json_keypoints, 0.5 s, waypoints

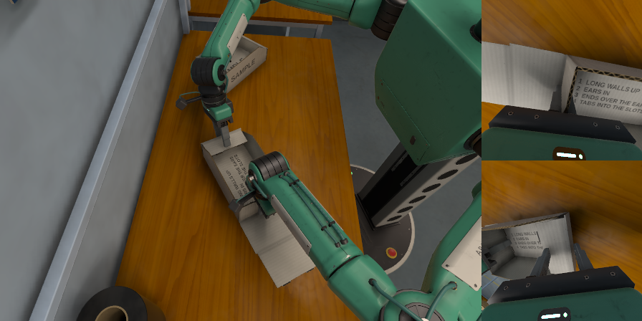R 584 -140 62, -9 35 -93, 21 -91 -36, 48. L 529 89 15, 1 0 -100, 24 -97 0, 3. Base. Camera 684 395 789, -15 -52 -84, -97 24 3
{"right": {"points": [594.4, -181.9, 173.7, 576.9, -108.8, 74.1, 591.3, -170.8, 49.4]}, "left": {"points": [527.7, 88.6, 134.8, 531.4, 77.6, 14.9, 525.9, 99.9, 14.8]}, "base": [0.0, 0.0, 0.000]}

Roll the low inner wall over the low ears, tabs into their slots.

{"right": {"points": [584.4, -138.8, 162.2, 576.8, -106.3, 43.9, 588.6, -157.5, 40.8]}, "left": {"points": [526.7, 90.2, 124.0, 530.4, 78.8, 4.1, 524.8, 101.9, 4.0]}}
